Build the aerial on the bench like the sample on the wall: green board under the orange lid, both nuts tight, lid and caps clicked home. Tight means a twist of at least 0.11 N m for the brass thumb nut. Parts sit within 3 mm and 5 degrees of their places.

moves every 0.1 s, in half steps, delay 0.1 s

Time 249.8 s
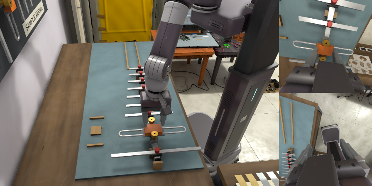C538 R562601570501600500585499553094e601487561 L515636387500600500600500509050e539530430

L541412576
L541414580
L537424573
L529448555
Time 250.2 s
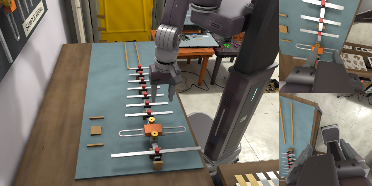C538 R562601571501600500585499553094e600487561 L523619401500600499600500509050e544508440

L520474537
L511492521
hold
L503498501
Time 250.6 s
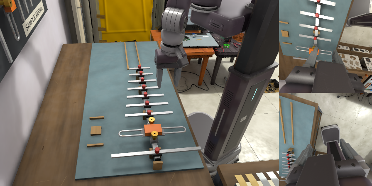C538 R562601571501600500585499553094e600487560 L527612410500600500600500509050e547500446

hold
hold
hold
hold
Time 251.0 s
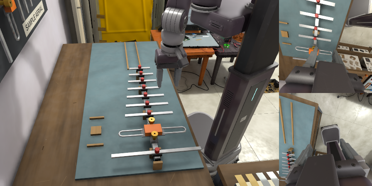C538 R562601571501600500585499553094e600487560 L527612410501600500600499509050e547500446

L501498502
hold
hold
hold
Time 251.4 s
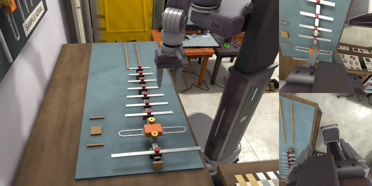C538 R562601570501600500585499553094e600487560 L527612410501600500600499509050e547500446

hold
hold
hold
hold
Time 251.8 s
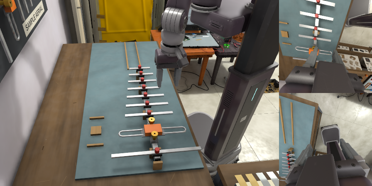C538 R562601570501600500585499553094e600487560 L527612410501600500600499509050e547500446

done
